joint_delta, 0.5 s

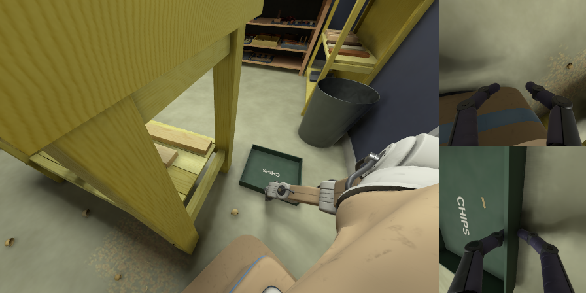R joints 19 30 -27 51 0 -34 -86, 307 -522 33, 19 -37 -91, -42 81 -41, 12, tips 0 -13 145, 0 16 148. L joints 0 56 -68 115 32 -48 -128, 168 317 157, 27 0 -96, 96 0 27, 45, tips 0 31 146, 0 -31 147. Torso joints 23. Base. Head -40 48. Camera 199 -51 878, 51 -43 -74, -64 -77 0

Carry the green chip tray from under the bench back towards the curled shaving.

R384575583761447357535518t500490501i500508498 L500500500500500500500499t500500500i500500500 B500500500
